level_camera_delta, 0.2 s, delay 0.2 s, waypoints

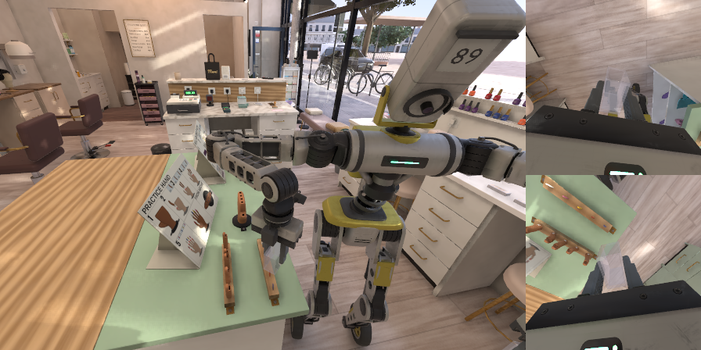R 38 453 375, 0 100 0, 86 0 -51, 33. L 516 515 176, 0 100 0, -98 0 21, 33. Base. Camera 696, 1 51 86, 100 -2 0

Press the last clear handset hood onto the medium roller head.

R501500499500500500490 L501500500500500500467 B330478651
